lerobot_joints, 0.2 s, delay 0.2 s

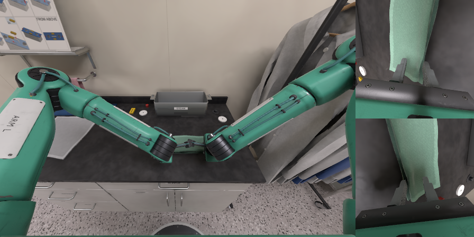R joints 120 25 -140 136 45 -59 36, 487 -139 36, 55 1 -83, 83 0 55, 35. L joints 103 20 -118 129 52 -78 28, 480 45 38, 55 0 -84, -84 1 -55, 35. Torso joints 590. Base. Head 0 41. Camera 140 -1 539, 75 0 -66, 0 -100 0
{"right_j1.pos": 119.7, "right_j2.pos": 24.6, "right_j3.pos": -140.0, "right_j4.pos": 135.6, "right_j5.pos": 45.5, "right_j6.pos": -59.5, "right_j7.pos": 35.6, "right_grip.pos": 32, "left_j1.pos": 103.2, "left_j2.pos": 19.5, "left_j3.pos": -118.0, "left_j4.pos": 129.3, "left_j5.pos": 52.4, "left_j6.pos": -77.7, "left_j7.pos": 28.3, "left_grip.pos": 32, "t1.pos": 590.1, "forward.pos": 0.0, "left.pos": 0.0, "turn_left.pos": 0.0, "pan.pos": -0.1, "tilt.pos": 41.2}

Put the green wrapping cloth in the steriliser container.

{"right_j1.pos": 121.6, "right_j2.pos": 28.7, "right_j3.pos": -135.5, "right_j4.pos": 132.4, "right_j5.pos": 63.9, "right_j6.pos": -54.9, "right_j7.pos": 19.5, "right_grip.pos": 32, "left_j1.pos": 105.6, "left_j2.pos": 21.7, "left_j3.pos": -115.0, "left_j4.pos": 126.5, "left_j5.pos": 66.2, "left_j6.pos": -72.8, "left_j7.pos": 19.6, "left_grip.pos": 32, "t1.pos": 589.9, "forward.pos": 0.0, "left.pos": -0.1, "turn_left.pos": 0.0, "pan.pos": -0.2, "tilt.pos": 41.2}
